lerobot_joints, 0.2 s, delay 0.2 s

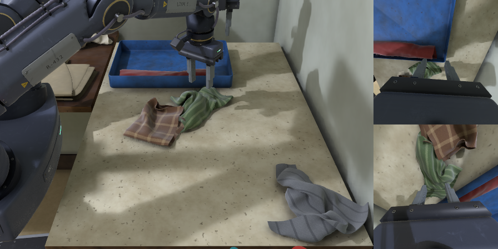R joints -38 79 3 39 -19 72 -1, 541 199 89, 4 4 -100, -73 68 0, 46. L joints 15 48 11 53 -28 78 -99, 612 351 166, 0 0 -100, 99 -12 0, 46. Torso joints 489. Base. Camera 398 -712 611, 9 80 -59, 99 -11 0
{"right_j1.pos": -38.4, "right_j2.pos": 79.2, "right_j3.pos": 2.7, "right_j4.pos": 39.0, "right_j5.pos": -18.6, "right_j6.pos": 72.3, "right_j7.pos": -1.1, "right_grip.pos": 42, "left_j1.pos": 14.6, "left_j2.pos": 47.7, "left_j3.pos": 10.9, "left_j4.pos": 52.8, "left_j5.pos": -28.5, "left_j6.pos": 78.3, "left_j7.pos": -99.1, "left_grip.pos": 41, "t1.pos": 488.9, "forward.pos": 0.0, "left.pos": 0.0, "turn_left.pos": 0.0}

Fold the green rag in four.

{"right_j1.pos": -36.5, "right_j2.pos": 84.4, "right_j3.pos": 4.9, "right_j4.pos": 30.2, "right_j5.pos": -20.5, "right_j6.pos": 73.8, "right_j7.pos": -17.6, "right_grip.pos": 42, "left_j1.pos": 17.7, "left_j2.pos": 48.3, "left_j3.pos": 10.7, "left_j4.pos": 51.5, "left_j5.pos": -28.3, "left_j6.pos": 77.7, "left_j7.pos": -102.5, "left_grip.pos": 41, "t1.pos": 489.0, "forward.pos": 0.0, "left.pos": 0.0, "turn_left.pos": 0.0}
